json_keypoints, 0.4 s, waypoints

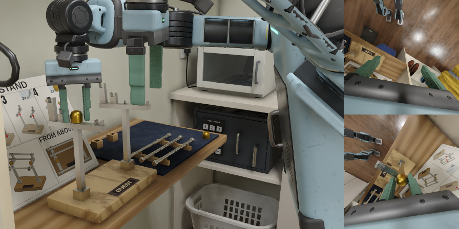R 520 43 229, -2 1 -100, 87 49 -1, 33. L 322 206 334, 0 0 -100, 0 100 0, 110. Base. Camera 181 787 462, 16 -95 -28, -98 -17 2
{"right": {"points": [521.9, 42.4, 348.6, 496.5, 30.4, 228.9, 542.9, 56.5, 228.3]}, "left": {"points": [321.6, 205.8, 454.1, 321.5, 270.8, 334.1, 321.6, 140.8, 334.1]}, "base": [0.0, 0.0, 0.000]}

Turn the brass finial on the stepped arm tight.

{"right": {"points": [522.4, 41.0, 379.4, 499.8, 25.9, 259.5, 541.2, 59.3, 259.3]}, "left": {"points": [321.5, 205.9, 453.9, 321.4, 270.9, 333.9, 321.6, 140.9, 333.9]}}
